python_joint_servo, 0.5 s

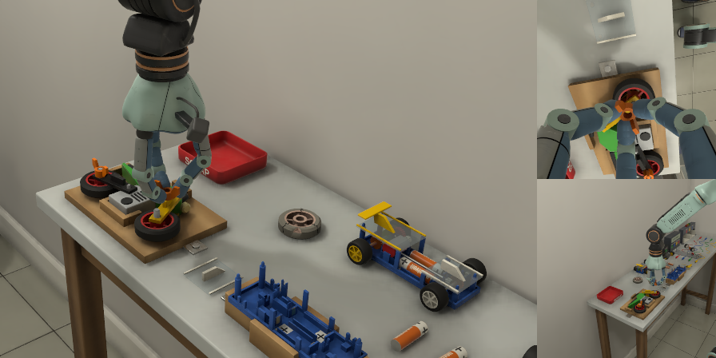R joints -18 12 110 -6 47 -125, 404 133 867, 1 -1 -100, -84 55 -1, 11, tips 0 -13 147, 13 8 147, -10 6 147. Torso joints 147. Base. Camera 46 -570 1325, 51 70 -49, 82 -57 5
arm.servo_j([-0.320, 0.203, 1.921, -0.098, 0.820, -2.180])
arm.gripper.move(0.011)
arm.move_thumb(0.000, -0.013, 0.147)
arm.move_index(0.013, 0.008, 0.147)
arm.move_middle(-0.010, 0.006, 0.147)
torso.move(0.147)
base.move(0.000, 0.000, 0.000)

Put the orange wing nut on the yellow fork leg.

arm.servo_j([-0.350, 0.227, 1.946, -0.098, 0.779, -2.315])
arm.gripper.move(0.000)
arm.move_thumb(0.000, -0.007, 0.143)
arm.move_index(0.004, 0.002, 0.142)
arm.move_middle(-0.002, 0.002, 0.142)
